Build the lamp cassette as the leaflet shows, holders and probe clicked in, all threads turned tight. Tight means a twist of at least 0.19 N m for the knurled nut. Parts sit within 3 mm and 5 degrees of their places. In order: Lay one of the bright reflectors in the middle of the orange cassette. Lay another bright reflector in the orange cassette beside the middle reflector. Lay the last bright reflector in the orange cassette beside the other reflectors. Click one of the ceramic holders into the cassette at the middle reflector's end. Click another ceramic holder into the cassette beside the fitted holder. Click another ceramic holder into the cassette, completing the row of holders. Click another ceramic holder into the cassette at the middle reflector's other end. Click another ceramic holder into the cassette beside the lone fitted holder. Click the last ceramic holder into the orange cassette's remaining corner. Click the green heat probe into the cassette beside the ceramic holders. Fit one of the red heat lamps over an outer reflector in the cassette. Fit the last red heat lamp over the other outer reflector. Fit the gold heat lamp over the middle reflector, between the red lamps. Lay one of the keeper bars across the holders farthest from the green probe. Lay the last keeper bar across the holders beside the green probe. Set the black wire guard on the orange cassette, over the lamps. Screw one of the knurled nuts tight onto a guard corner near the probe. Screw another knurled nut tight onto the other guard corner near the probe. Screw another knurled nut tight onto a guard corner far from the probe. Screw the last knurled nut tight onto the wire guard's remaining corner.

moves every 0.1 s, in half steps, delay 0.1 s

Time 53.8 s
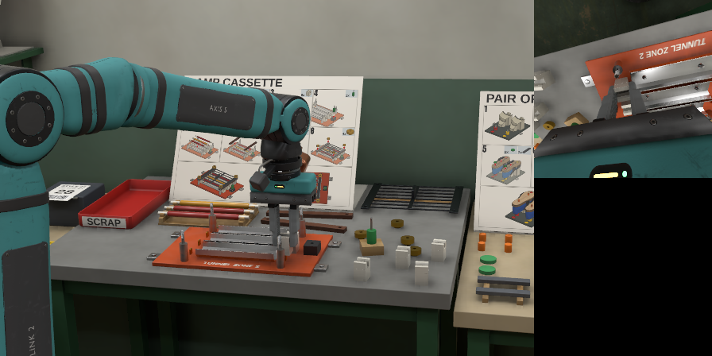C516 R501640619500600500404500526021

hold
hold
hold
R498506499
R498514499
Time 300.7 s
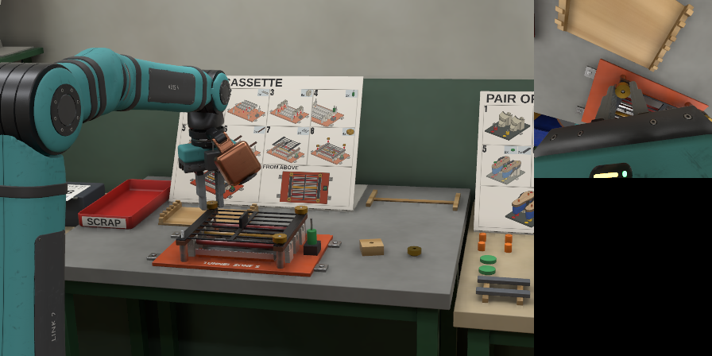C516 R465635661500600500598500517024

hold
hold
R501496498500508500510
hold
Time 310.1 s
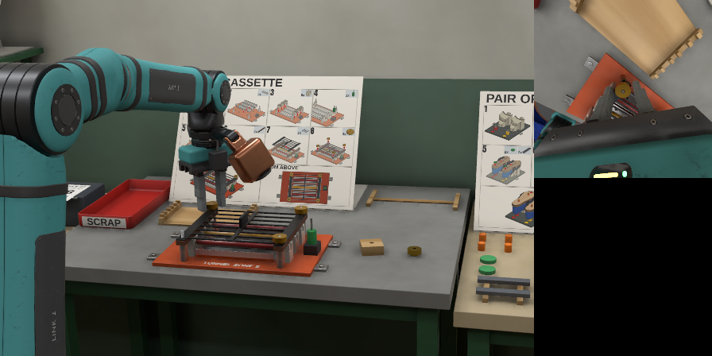C516 R465635661500600500566500575034

R499498497501348498500
R499498497501348498500
R499496497500348500500
R501496498500350500500
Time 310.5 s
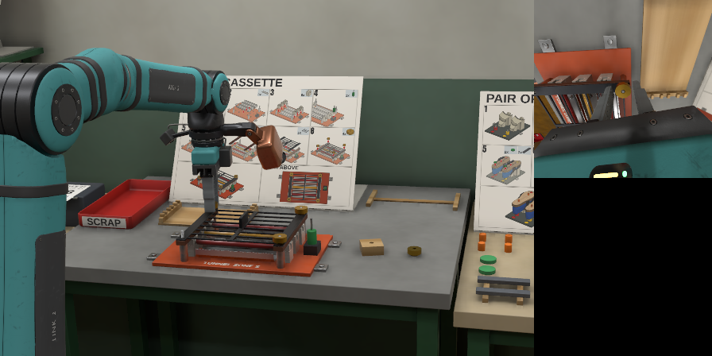C516 R465635661500600500489500599034

R501496498500350500500
R501498498502350501500
R499498497502348501500
R499498497500348500500
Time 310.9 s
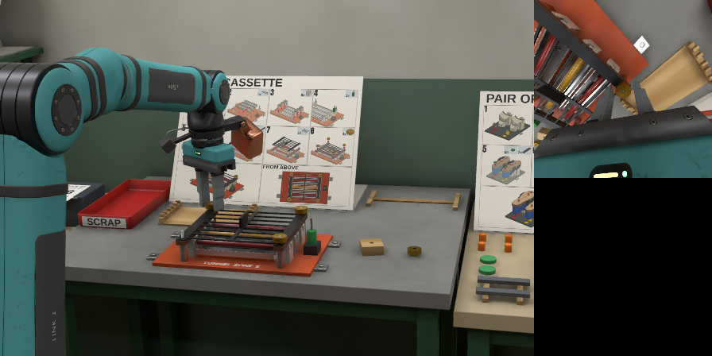C516 R465635661501600500419501559034

R499498497500348500500
R501498498500348500500
R501498498499350502500
R501496498499350502500
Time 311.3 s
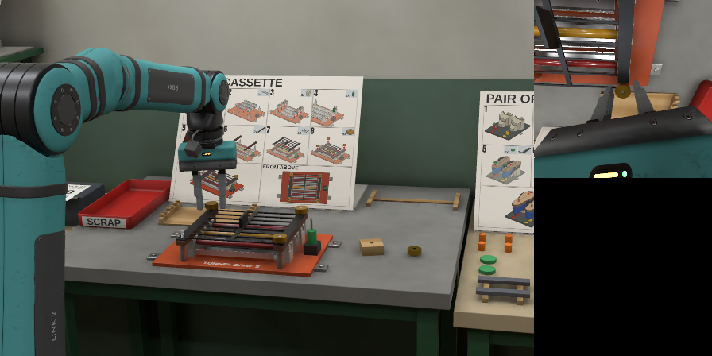C516 R465635661501600500401501490034

R501496498499350502500
R499498497500348500500
R499498497500356500500
R499498497500394500500
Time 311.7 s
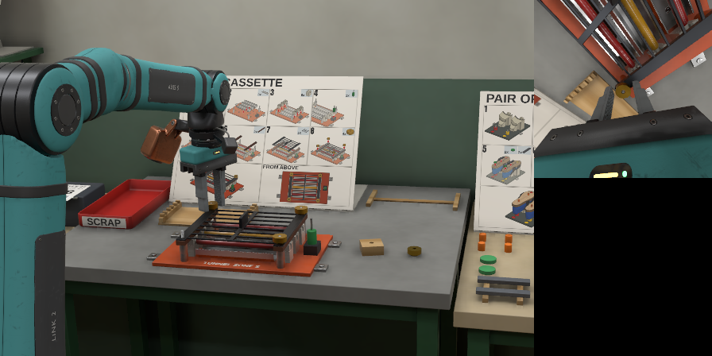C516 R465635661500600500449500414034

hold
hold
hold
hold
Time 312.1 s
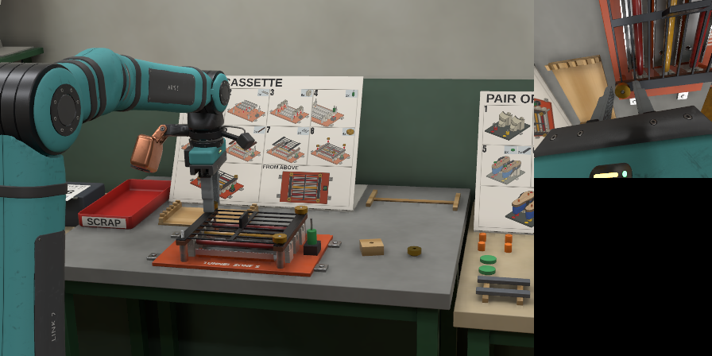C516 R465635661500600500483500402034

R501498498500500500500
R501498498500500500466
hold
hold
hold
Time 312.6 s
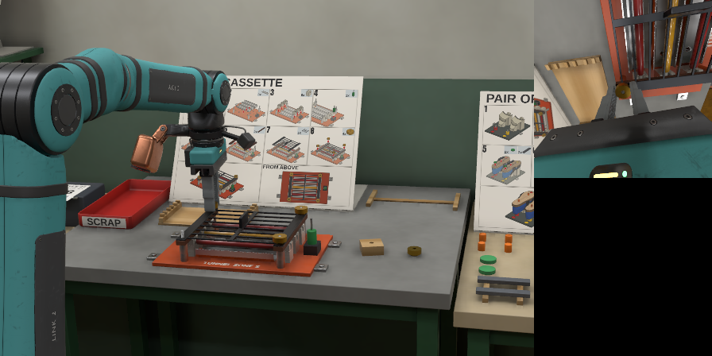C516 R465635661500600500483500402024

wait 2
R499496497500544500500
R499496497500590500500
R499496497500628500500
R499496497500642500500
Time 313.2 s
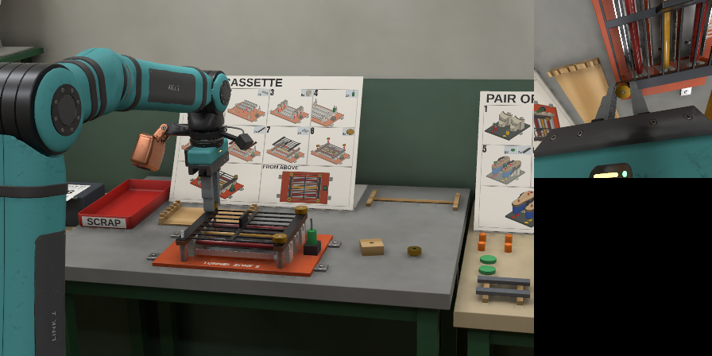C516 R465635661500600500457500410024

R499496497500646500500
R499496497502648501500
R501496498502648501500
R501496498502648501500
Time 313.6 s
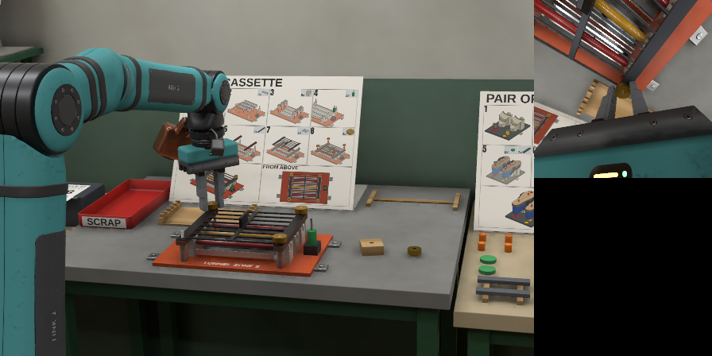C516 R465635661500600500405500468024

R501496498501648498500
R501496498501648498500
R501496498501648498500
R501496498501648498500
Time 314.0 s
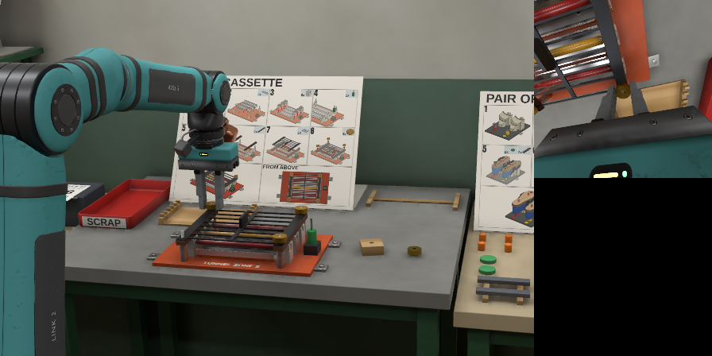C516 R465635661500600500411500546024

R501496498501648498500
R501496498501648498500
R501496498500648500500
R504496497500648500500
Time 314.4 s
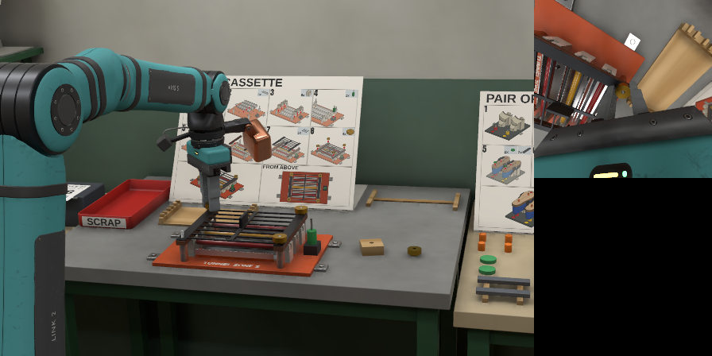C516 R464635661500600500473500596024

R504496497500650500500
R502496496500642500500
R502496496498606499500
R500496496498562499500
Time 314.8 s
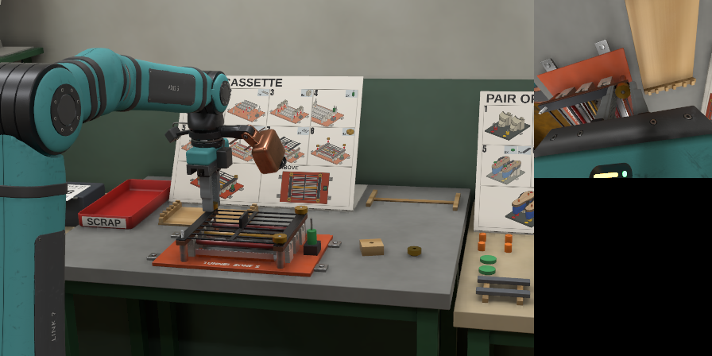C516 R465635661500600501549500587025

R499496497
hold
hold
hold
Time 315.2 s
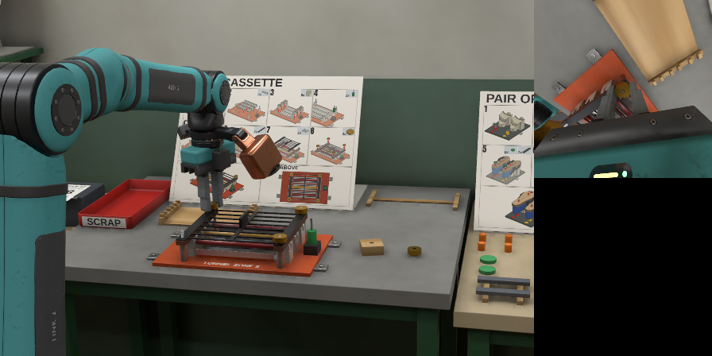C516 R465635661500600500564500577024

R501496498500528500500
R501496498500554500500
R501496498500578500500
R499496497500582500500
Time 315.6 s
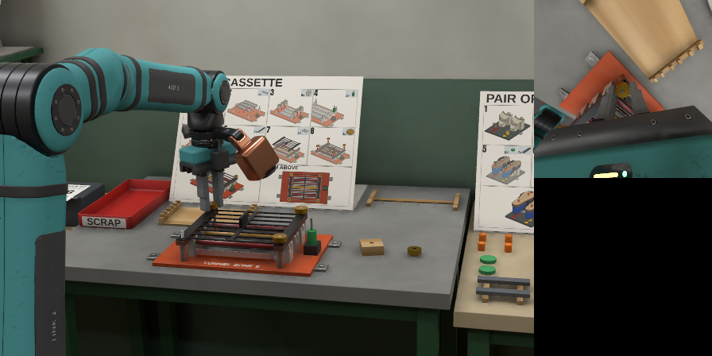C516 R465635661500600500575500566023

R499496497500562500500
hold
hold
hold
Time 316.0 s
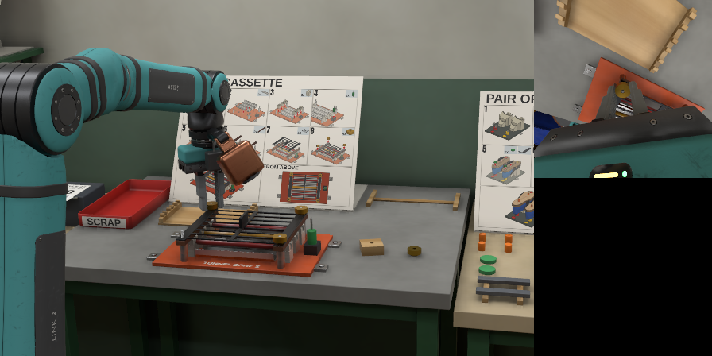C516 R465635661500600500591500540024

hold
hold
R501498498502504501510
hold
hold
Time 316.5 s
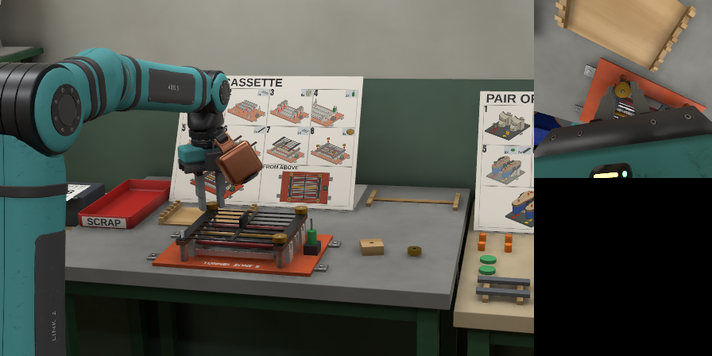C516 R465635661500600500592500539034

R499498497500502500500
hold
hold
R501480498
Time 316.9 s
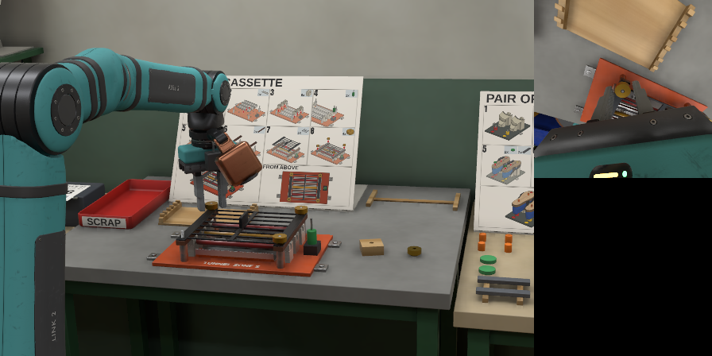C516 R465635661500600500592500538034

R504464497500496500500
R523456489500484500500
R550462480500466500500
R589474463500444500500
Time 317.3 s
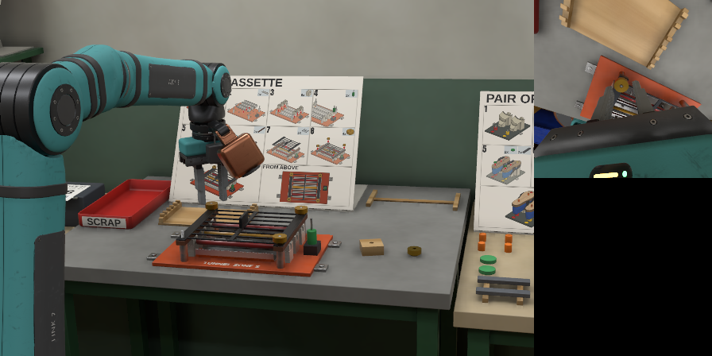C516 R466630660500600500591500542034

R622484450500424500500
R650492439500410500500
R663496435500402500503
R669498431501398498500
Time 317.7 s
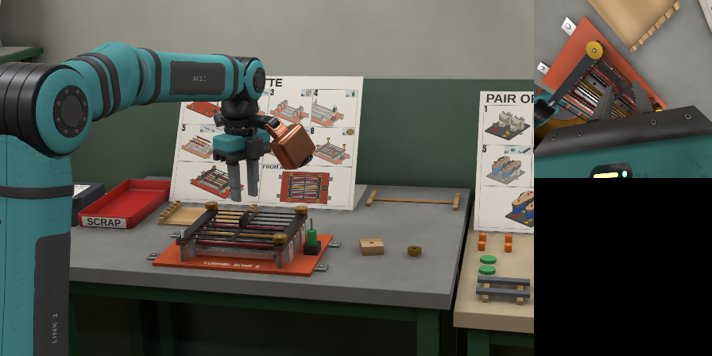C516 R488628652499600500562501579036

R672500430501398498500
R672500430501396498500
R672500430501396498500
R672500430501396498500
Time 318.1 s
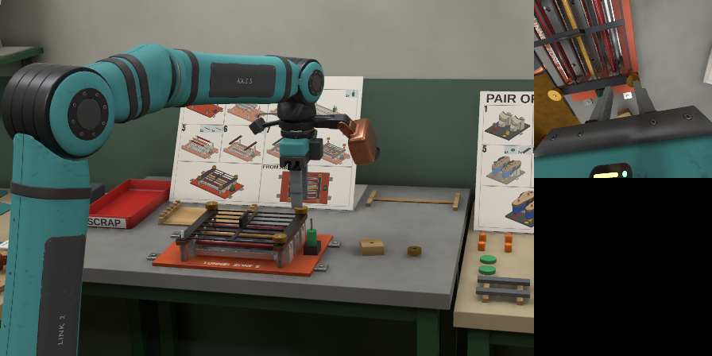C516 R515628641499600500510500600037

R672500430501396498500
R672502430499396497500
R668508433499398497500
R652528438499404497500
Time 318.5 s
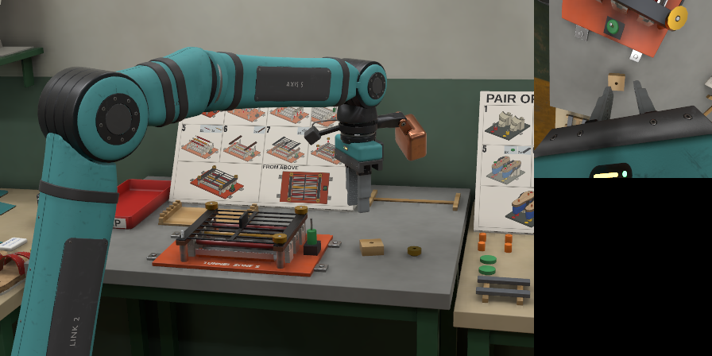C516 R539629632499600500461500592037

R630546448501412498500
R589560463501430498500
R551558478501450498500
R520542490501472498500
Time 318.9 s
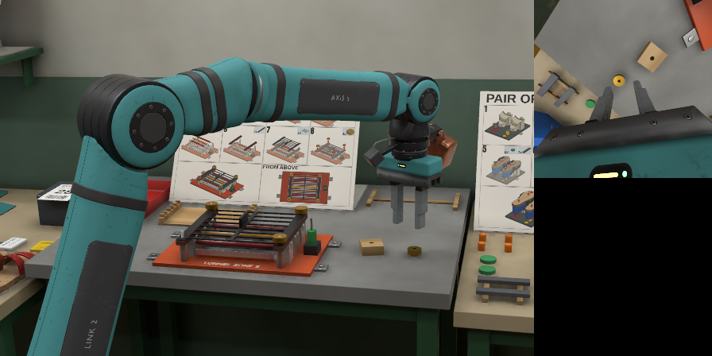C516 R559636624500600500424500565037

hold
hold
hold
hold
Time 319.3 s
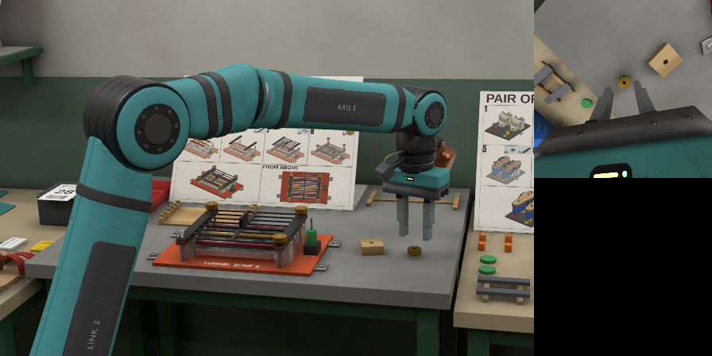C516 R560640623500600500418500558037

hold
hold
R497496501
R496496503
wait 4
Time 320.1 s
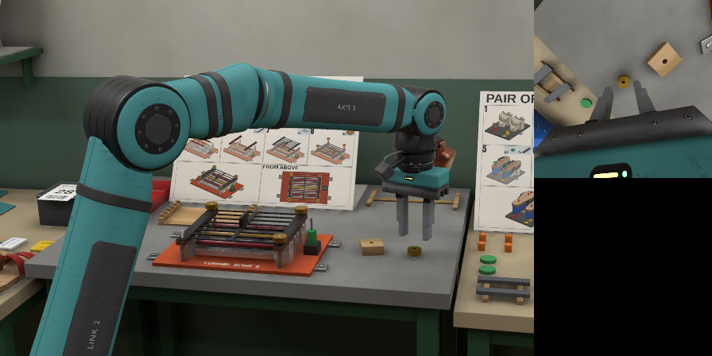C516 R560640624500600500418500558037

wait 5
R496512500
R496526500
R496536500
R497536501
R497530501
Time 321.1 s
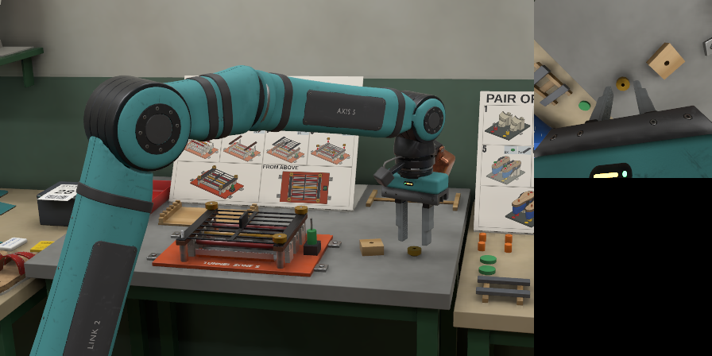C516 R560644624500600500418500558037

R496522500
R498512499
hold
R498500499
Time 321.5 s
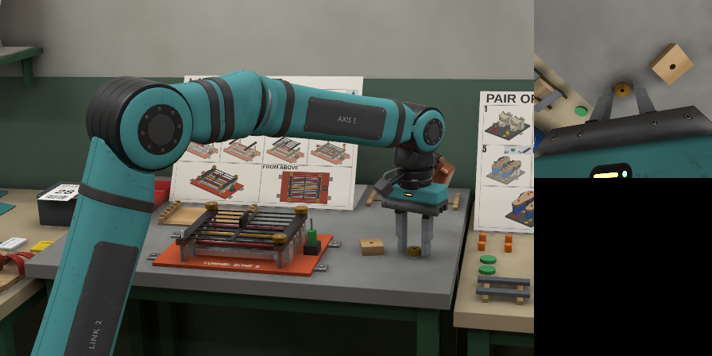C516 R560648624500600500418500558037

hold
R496496498500498500463
hold
R498496499
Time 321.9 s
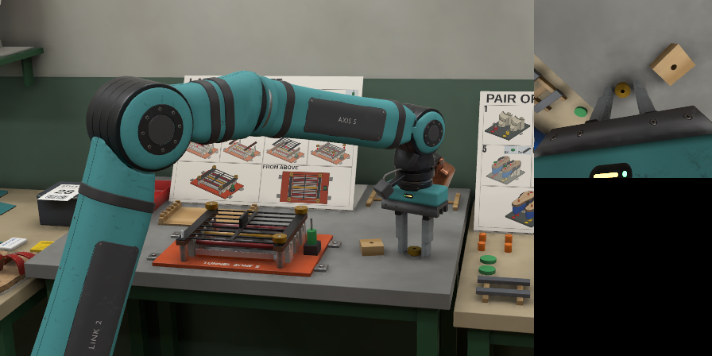C516 R560648624500600500418500558023

hold
hold
hold
R497476501498492499500
R494452499498478499500
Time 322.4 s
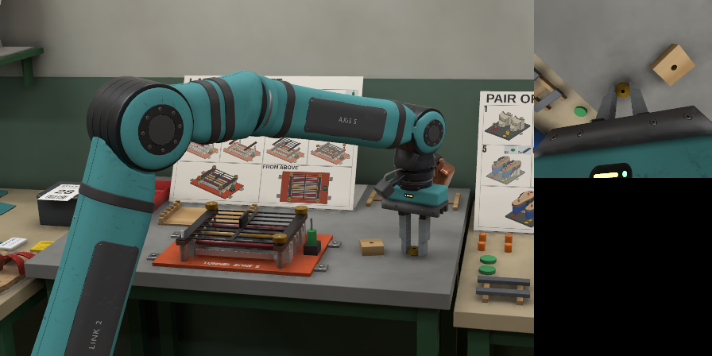C516 R560648624500600500418500557023

R483420498500452500500
R465398499500426500500
R430396497500404500500
R394406498500388500500
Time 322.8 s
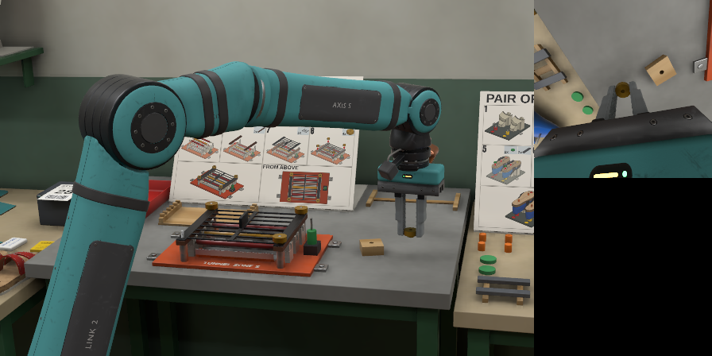C516 R556635624500600500404500526023

R360432496500380500500
R341452498500376500500
R333470497499374502500
R328476497499374502500
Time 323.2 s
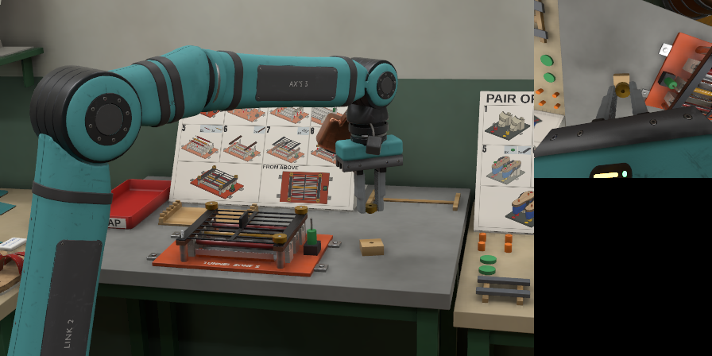C516 R537626624501600500405501469023

R328478497499374502500
R326478496499374502500
R326480496499372502500
R326480496499372502500
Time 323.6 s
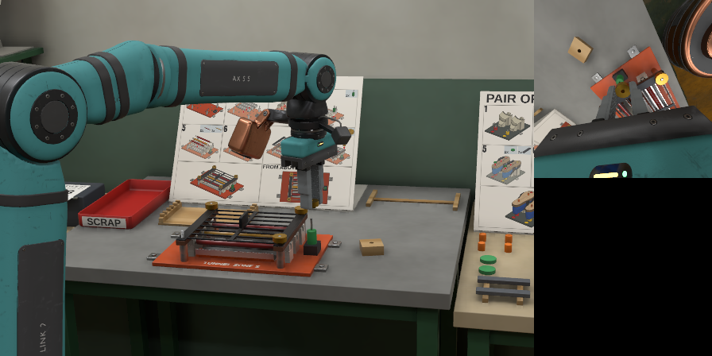C516 R507622624501600500455501411023

R326480496499372502500
R326480496499374502500
R328482497499374502500
R331484496499374502500
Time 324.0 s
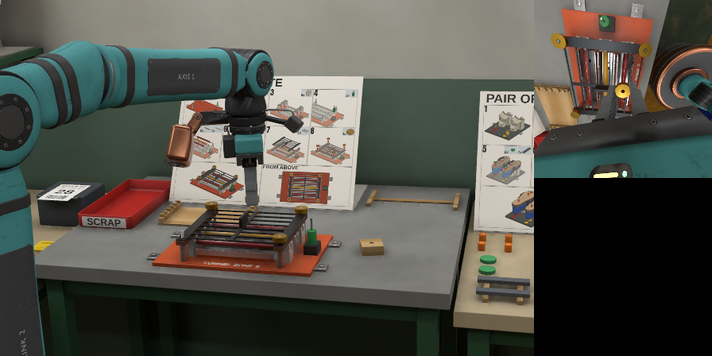C516 R480620623501600501522500403023

R343498495497382501500
R362512495499394502500
R400530496499418502500
R438538499499442502500
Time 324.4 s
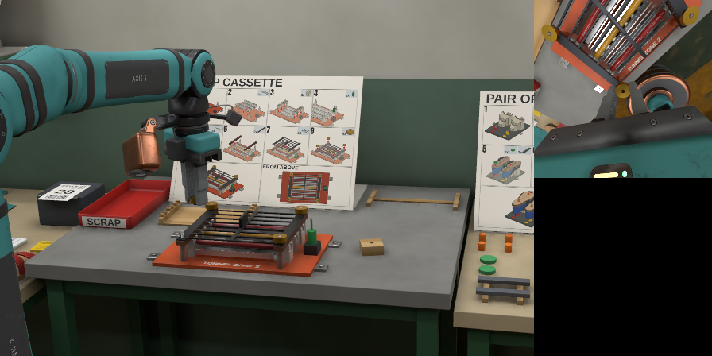C516 R457621623501600500574500433023

R470530499
hold
R496506498500496500500
R499500497
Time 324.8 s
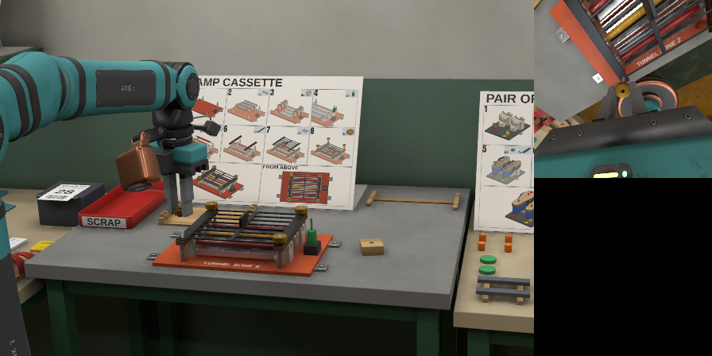C516 R454625623500600500582500443023

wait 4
R501498498
R502498496
hold
hold
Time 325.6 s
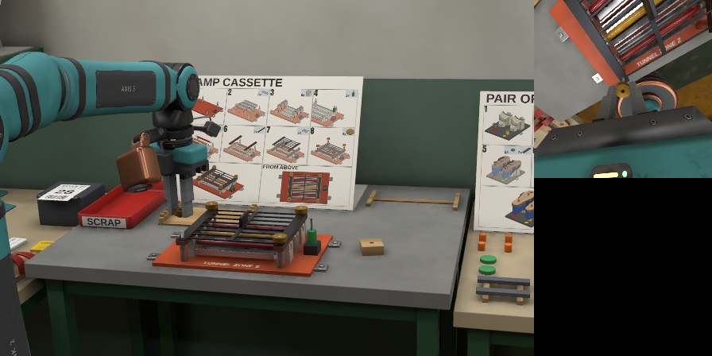C516 R454625623500600500582500443023

hold
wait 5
R498512499
R498524499
R498534499
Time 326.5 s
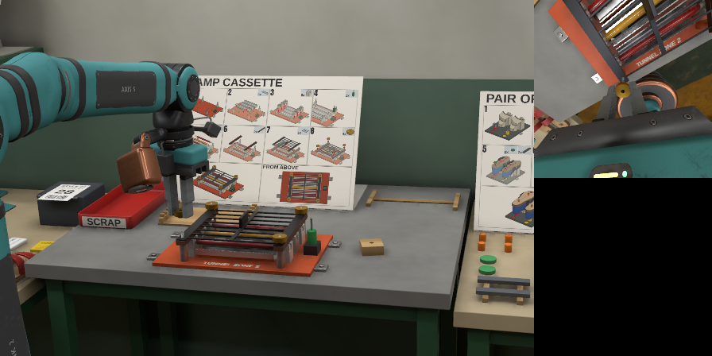C516 R454626623500600500582500443023

R499532497
R499522497
R499514497
R501508498
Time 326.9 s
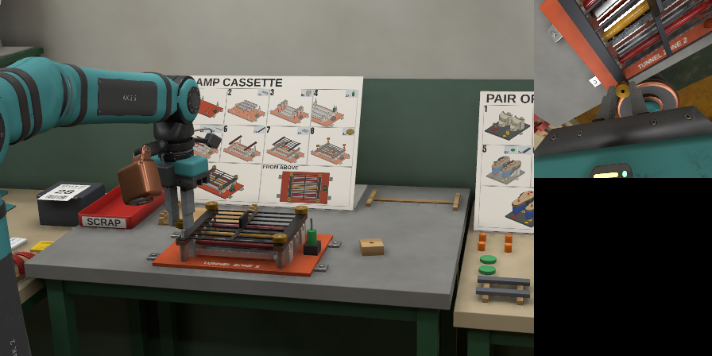C516 R454631623500600500582500443023

R501506498
hold
hold
hold
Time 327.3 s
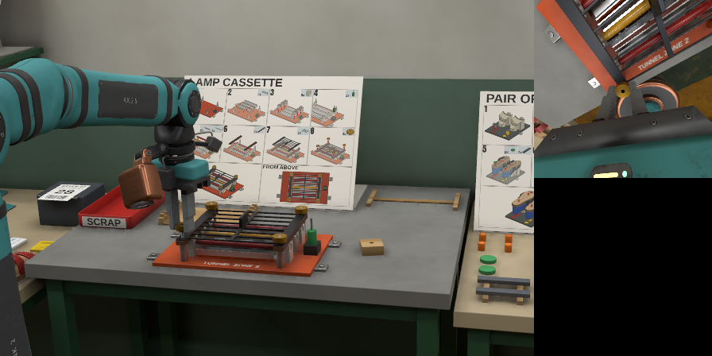C516 R454632623500600500582500443023

R498498499
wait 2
R499502497
R499506497
R499510497
R499510497
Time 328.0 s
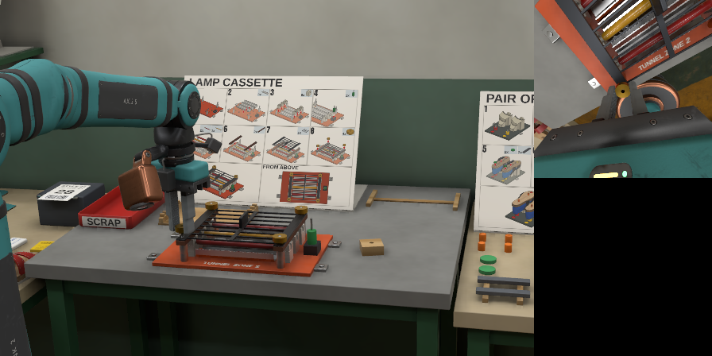C516 R454633623500600500582500443023

hold
hold
hold
R499500497500542500500
R499500497500586500500
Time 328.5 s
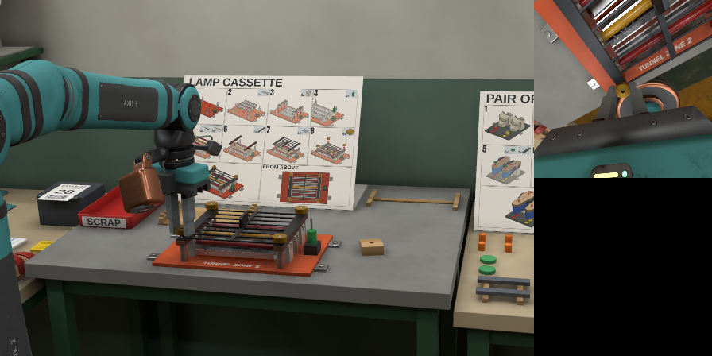C516 R454634623500600500581500441023

R499500497500624500500
R499500497502638501500
R499500497502642501500
R499500497502644501500
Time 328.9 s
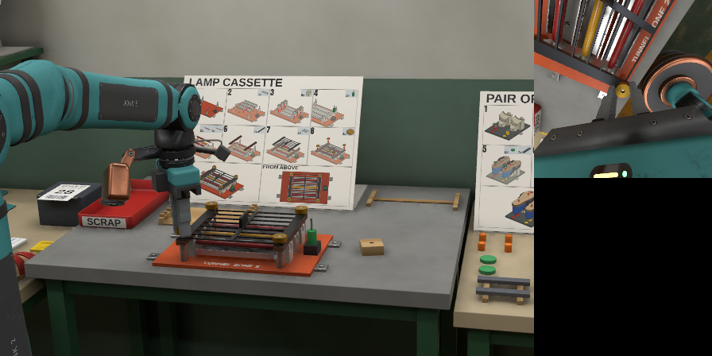C516 R454634623500600500524500403023

R499500497500644500500
R499500497500644500500
R499500497501644498500
R499500497501644498500
